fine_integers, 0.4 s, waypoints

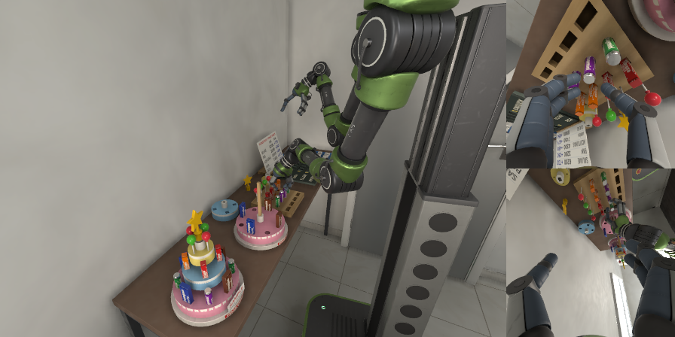R 409 -439 1262, 31 53 -79, -87 50 0, 100, tips 0 -59 146, 12 58 147, -12 58 147. L 411 -222 928, 13 -23 -97, 87 49 0, 29, tips 0 24 146, 12 -23 147, -12 -22 147. Base. Camera 172 773 1514, 32 -85 -42, -94 -34 -5
40919,-43945,126206,-12670,21932,4386,9973,0,-5894,14573,1152,5789,14674,-1151,5789,14673,41080,-22243,92779,14707,25090,-1947,2932,0,2379,14563,1152,-2299,14733,-1152,-2226,14702,0,0,0

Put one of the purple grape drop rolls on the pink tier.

40960,-43952,126219,-12717,21908,4336,10013,0,-5955,14572,1152,5755,14697,-1151,5756,14697,41114,-22209,89965,14712,25092,-1946,2974,0,2379,14564,1152,-2310,14727,-1152,-2236,14697,-39,18,1
